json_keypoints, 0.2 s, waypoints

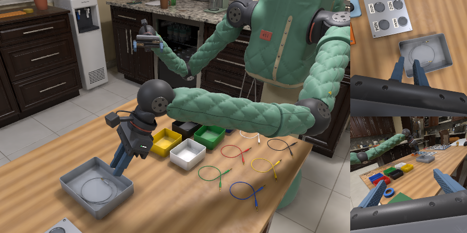R 616 -371 202, 60 80 -7, 80 -60 7, 110. L 1122 127 127, 51 -18 -84, -33 -94 0, 22. Camera 1368 597 602, -58 -61 -53, -73 69 1
{"right": {"points": [543.8, -466.5, 210.2, 564.0, -332.2, 197.0, 667.9, -409.9, 206.5]}, "left": {"points": [1060.9, 148.0, 228.5, 1115.2, 107.2, 127.4, 1128.8, 146.4, 127.4]}}

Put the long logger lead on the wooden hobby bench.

{"right": {"points": [543.5, -466.4, 210.5, 563.8, -332.1, 197.1, 667.6, -409.7, 206.9]}, "left": {"points": [1088.6, 128.4, 204.2, 1143.4, 87.6, 103.3, 1156.9, 126.9, 103.4]}}
